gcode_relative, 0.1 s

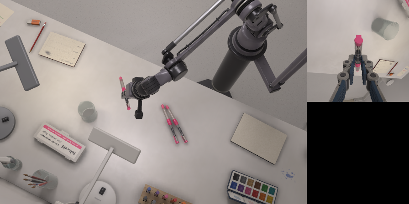R 572 80 202, 27 -29 -92, 90 -25 35, 12. Camera 665 503 1380, -14 -29 -95, -94 34 4

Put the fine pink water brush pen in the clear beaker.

G91 G1 X18.6 Y-3.6 Z11.0 A5.0 B-2.1 C-5.9 S0.0
